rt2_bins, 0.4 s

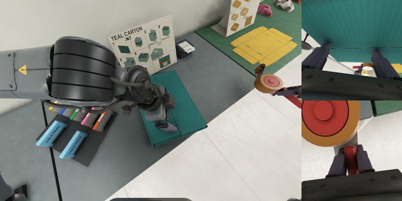R 525 -765 89, 40 7 -91, 47 -88 13, 26. L 338 -72 251, -2 -55 -84, 100 -4 0, 94. Base. Head 0 64. Camera 222 0 599, 44 0 -90, 0 -100 0

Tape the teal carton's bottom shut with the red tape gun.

0 128 128 128 128 128 128 255 140 148 128 127 128 136 0 118 120 120 128 128
